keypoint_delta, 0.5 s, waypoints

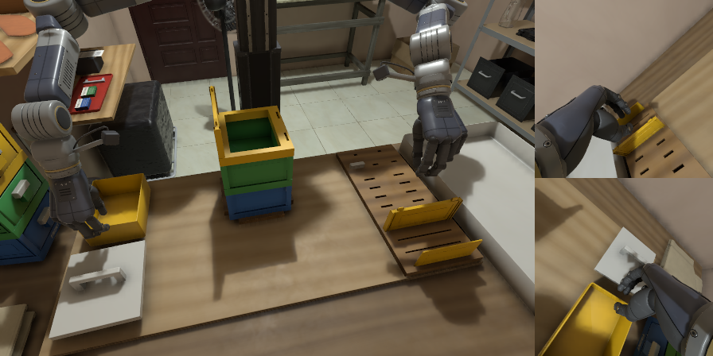R -383 518 401, -6 96 28, 19 29 -94, 22, tips 15 29 125, 24 65 125, 6 66 126, -10 41 66, -22 39 60. L 308 418 448, 1 99 -16, -4 17 99, 16, tips 15 -31 125, 24 -62 126, 6 -62 126, -10 -40 66, -21 -39 60. Base. Camera 627, -2 70 71, 100 2 0

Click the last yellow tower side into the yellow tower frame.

R500500500499499504501501496t500500500i500500500m500500500r500500500l500500500 L545582489500501503513499496t500500500i500500500m500499500r500500500l500500500 B500500500
